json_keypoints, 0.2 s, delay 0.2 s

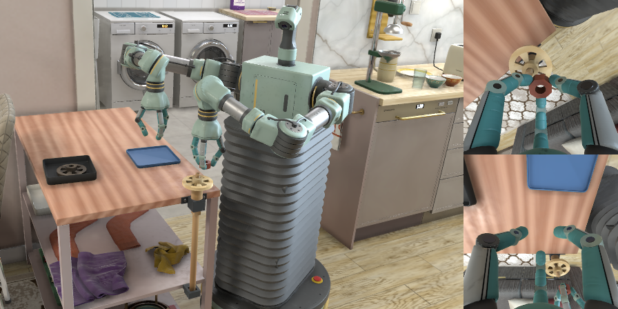R 392 -298 161, 0 1 -100, -50 87 1, 48, tips 0 -32 147, 28 16 147, -28 16 147. L 436 -59 129, 0 1 -100, -78 63 0, 30, tips 0 23 146, 20 -11 146, -19 -10 145. Base. Camera 1716 757 784, -81 -46 -38, -51 85 7
{"right": {"points": [391.6, -299.0, 280.8, 408.9, -327.2, 160.6, 375.2, -268.4, 161.1], "thumb": [0.0, -31.6, 146.6], "index": [27.8, 16.0, 146.7], "middle": [-27.8, 16.0, 146.9]}, "left": {"points": [436.2, -59.7, 249.3, 417.2, -43.3, 129.4, 455.7, -74.6, 129.2], "thumb": [0.0, 23.4, 145.8], "index": [20.3, -11.3, 145.7], "middle": [-19.1, -10.3, 144.5]}, "base": [0.0, 0.0, 0.000]}

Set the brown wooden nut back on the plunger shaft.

{"right": {"points": [387.9, -317.3, 282.8, 405.0, -346.3, 162.7, 371.2, -287.3, 162.9], "thumb": [0.0, -31.7, 146.6], "index": [28.1, 16.3, 146.7], "middle": [-28.1, 16.3, 146.9]}, "left": {"points": [442.6, -82.6, 226.9, 428.6, -72.3, 106.9, 456.3, -93.3, 106.9], "thumb": [0.0, 0.4, 133.9], "index": [-6.7, 4.1, 129.2], "middle": [7.1, 5.8, 127.0]}, "base": [-0.1, 0.1, 0.000]}
